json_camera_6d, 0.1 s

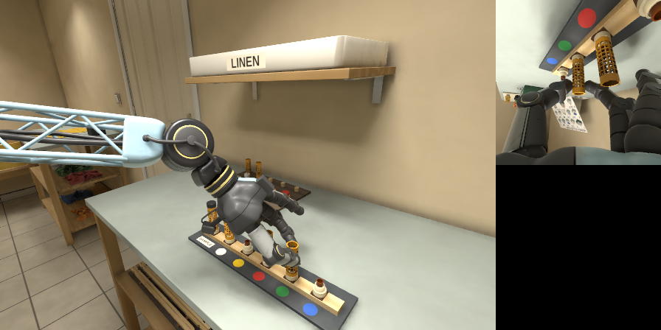R 82 163 492, 68 70 22, 12 -40 91, 20, tips 0 -22 175, 30 106 170, 0 20 178, -30 106 171. Camera 416, -5 -94 -33
{"arm": {"position": [0.082, 0.163, 0.492], "rotation": [-0.723, 0.594, 0.352, 0.118, -0.396, 0.911], "gripper": 0.020, "thumb": [0.000, -0.022, 0.175], "index": [0.030, 0.106, 0.170], "middle": [0.000, 0.020, 0.178], "ring": [-0.030, 0.106, 0.171]}}

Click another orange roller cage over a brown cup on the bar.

{"arm": {"position": [0.083, 0.162, 0.491], "rotation": [-0.722, 0.595, 0.354, 0.119, -0.396, 0.910], "gripper": 0.004, "thumb": [0.000, -0.020, 0.175], "index": [0.030, 0.113, 0.166], "middle": [0.000, 0.016, 0.177], "ring": [-0.030, 0.114, 0.166]}}
